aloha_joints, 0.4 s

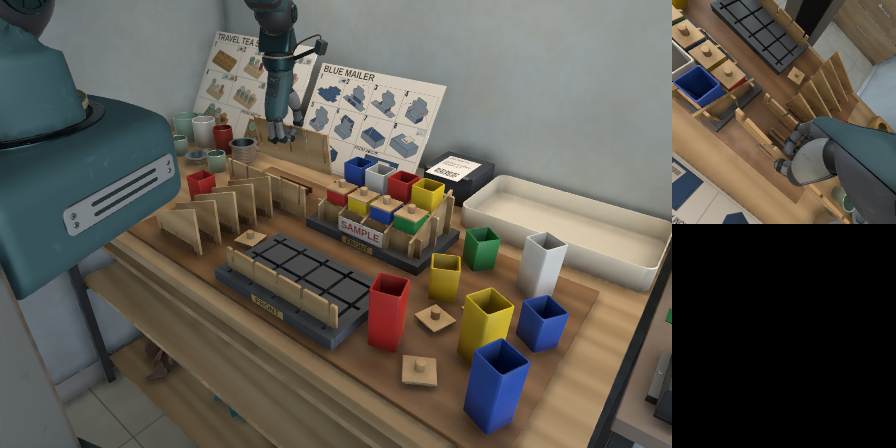R joints -8 64 68 47 -154, 696 56 153, 58 -19 -79, -75 26 -61, 0, tips 18 53 120, 23 64 102, 3 67 107. Torso joints 748. Base. Camera -184 -377 498, 80 32 -51, 37 -93 0
[-0.132, 1.118, 1.181, 0.828, -2.682, 0.00, 0.018, 0.053, 0.120, 0.023, 0.064, 0.102, 0.003, 0.067, 0.107, 0.748, 0.000, 0.000, 0.000]

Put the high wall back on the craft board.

[-0.135, 1.192, 1.137, 0.790, -2.731, 0.00, 0.018, 0.059, 0.117, 0.022, 0.063, 0.101, 0.003, 0.065, 0.107, 0.748, 0.000, 0.000, 0.000]
